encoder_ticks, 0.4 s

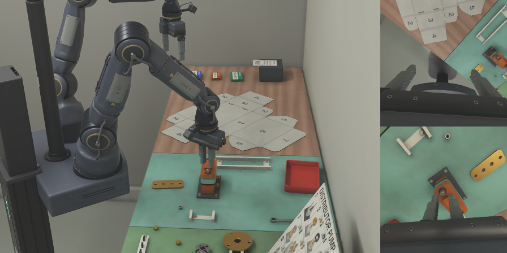R joints 26 13 5 118 -22 43 148, 363 -336 987, 5 7 -100, -43 90 5, 20. L joints -36 28 -1 71 -16 92 36, 445 31 1232, 0 0 -100, 0 -100 0, 110. Torso joints 580. Base. Camera -436 -1711 1911, 42 79 -45, 87 -49 -3
2340,2197,2103,3388,1797,2536,3736,20,1637,2371,2032,2856,1869,3098,2456,110,580,0,0,2048

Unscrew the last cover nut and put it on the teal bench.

2341,2211,2097,3396,1785,2510,3739,20,1637,2371,2032,2855,1869,3099,2455,110,580,0,0,2048
